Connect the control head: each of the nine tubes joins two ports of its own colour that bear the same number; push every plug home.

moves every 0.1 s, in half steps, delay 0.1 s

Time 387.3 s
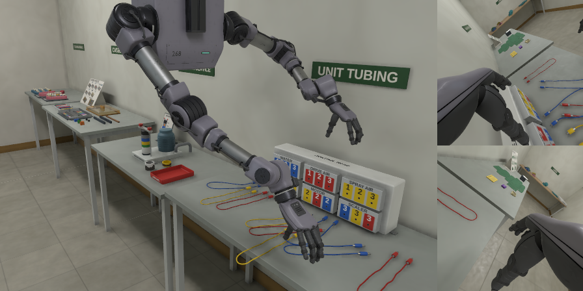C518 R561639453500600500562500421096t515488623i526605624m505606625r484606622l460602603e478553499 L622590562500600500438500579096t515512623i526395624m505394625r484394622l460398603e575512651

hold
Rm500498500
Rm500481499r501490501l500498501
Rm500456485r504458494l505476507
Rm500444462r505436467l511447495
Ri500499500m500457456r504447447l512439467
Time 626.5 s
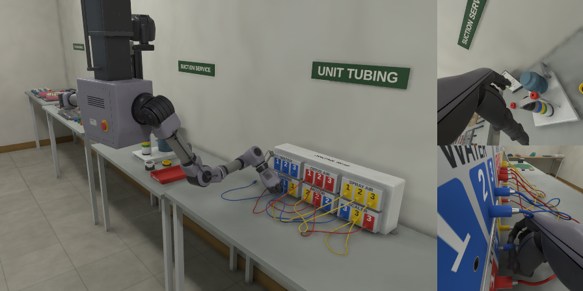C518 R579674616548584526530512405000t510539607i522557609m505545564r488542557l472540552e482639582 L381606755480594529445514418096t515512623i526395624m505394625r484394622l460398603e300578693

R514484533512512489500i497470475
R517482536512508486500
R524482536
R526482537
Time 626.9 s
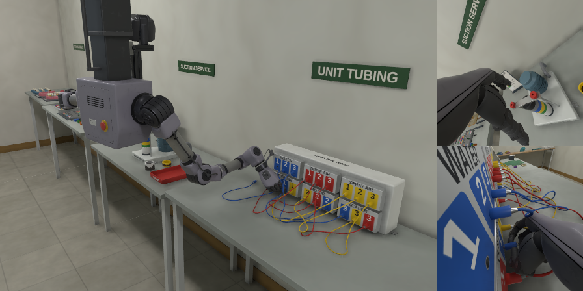C518 R580673619557578527522517404000t508543605i522560610m505545563r488543556l472540551e481638585 L380606754480594529445514418096t515512623i526395624m505394625r484394622l460398603e300578693

R527480535i497466473
hold
R520480531
hold
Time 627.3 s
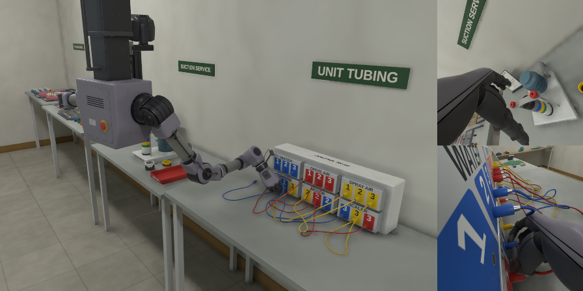C518 R581673620558577527521518404000t508544605i522561610m505545563r488543556l472540551e482637586 L380606754480594529445513418096t515512623i526395624m505394625r484394622l460398603e300578693

hold
R510490514t512520485i498469477l500500501
R501498498t508508495i498480488m500500502r500498504l500499504
R497500493t505492501i500497498m500499505r500499506l500499506
R491498492t507493503i500497500m500499508r500498509l501498507
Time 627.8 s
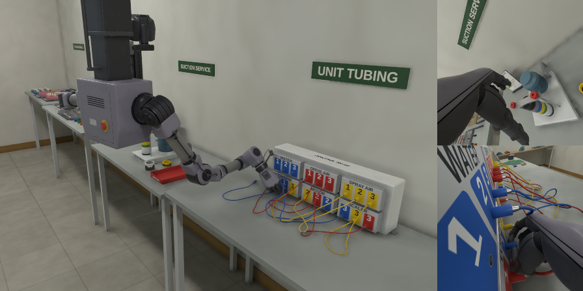C518 R581673619559576528522519404000t508543606i522560610m505545564r488543557l472540552e481638584 L381605755480594529445514418096t515512623i526395624m505394625r484394622l460398603e300578693

R475484483t508491502i500501500m500500507r500498508
R460466473t506490502i500504499m500500506r500499507l500499503
R460438473500498500500t502493500m500499504r500499502
R472414481499494502500t499497500m500499502
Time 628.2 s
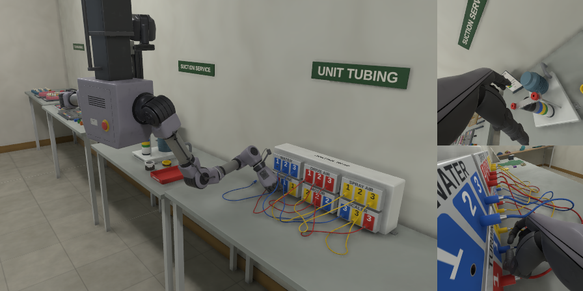C518 R576669616559576529523519405005t516532608i522561610m505544572r489540567l473538559e477641579 L381605756481594529445514418096t515512623i526395624m505394625r484394622l460398603e300578693

R487394491496492502500i500501500
R492394502496490502500t499501500r500500499
R476430525495486504500
R457472546491480506500i500499501
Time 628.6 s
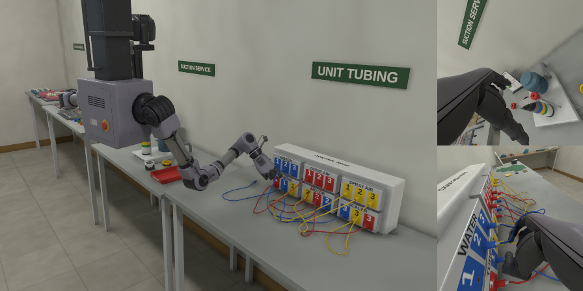C518 R572650614556577531528518406009t515529608i522564609m505543574r489540567l473538559e478641577 L381605755481594529445514418096t515512623i526395624m505394625r484394622l460398603e300578693

R452514561490474508500i500498499
R456538569488468507500i500495498
R461554573487464508500
R464556572486464510500i500498499
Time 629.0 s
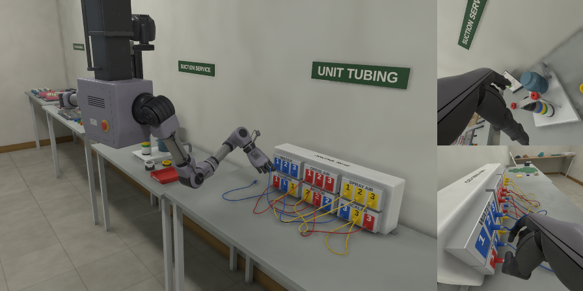C518 R563650625547581535543513411009t516530608i522564610m505543574r489540566l473538559e471642585 L381605755480594529445514418096t515512623i526395624m505394625r484394622l460398603e300578693

R465554570488464511500
R465554570489464509500i500501500
R464556572487464508500
R465554566488466507500
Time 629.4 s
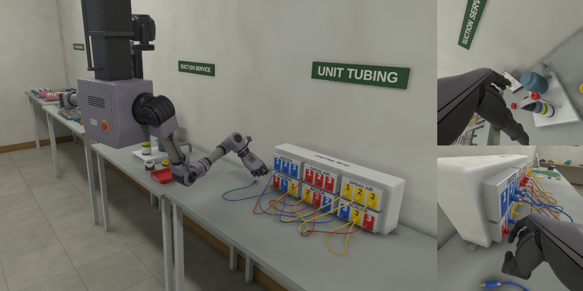C518 R555662640531588537564509424008t516530608i522562609m505543574r489540566l473538559e463642592 L381605755480594529445514418096t515512623i526395624m505394625r484394622l460398603e300578693

R475556548493476507500
R487554523497488505500
R496538507
R499516502500498500500
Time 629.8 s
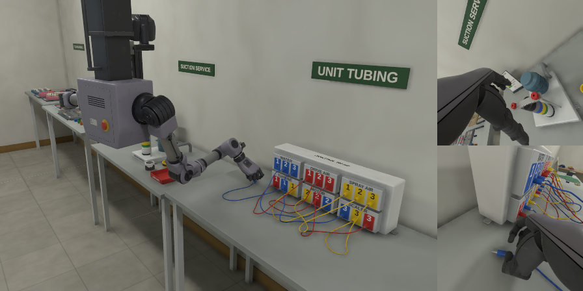C518 R549673650521591535576508435008t516530608i522563609m505543574r489540566l473538559e460641595 L381605756480594529445514418096t515512623i526395624m505394625r484394622l460398603e300578693

hold
hold
hold
hold
R501510503500498500500
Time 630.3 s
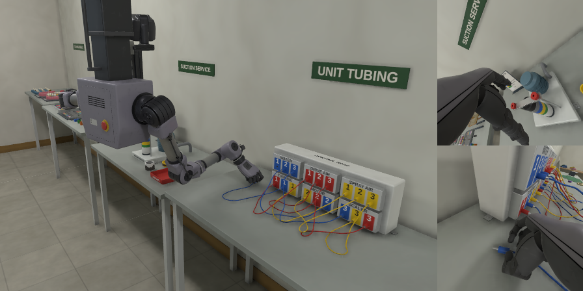C518 R549676650520591536576508436008t516530608i522563609m505543574r489540566l473538559e459641595 L381605755481594529445514418096t515512623i526395624m505394625r484394622l460398603e300578693

R504520505
R504526505500498500500
R504522505500498500500
R501514503
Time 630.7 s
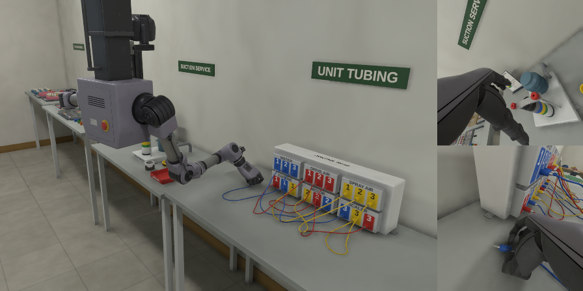C518 R550679651520591536577508437008t516530608i522563609m505543574r489540566l473538559e460641595 L381605755481594529445514418096t515512623i526395624m505394625r484394622l460398603e300578693

R501506503500498500500
hold
Rt500503500i500497500
Rt500504500i500495500
